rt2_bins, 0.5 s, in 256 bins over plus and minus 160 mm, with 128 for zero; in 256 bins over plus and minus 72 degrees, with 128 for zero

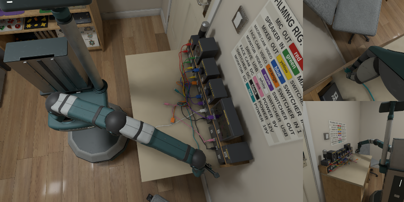R 458 680 40, -6 79 -61, 40 -54 -74, 0, tips 15 36 124, 16 56 126, 6 45 63. Base. Camera 427 352 996, -37 10 -92, 17 98 4

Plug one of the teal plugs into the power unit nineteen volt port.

0 103 117 128 112 98 198 255 128 128 128 128 128 128 128 128 128 128 128 128
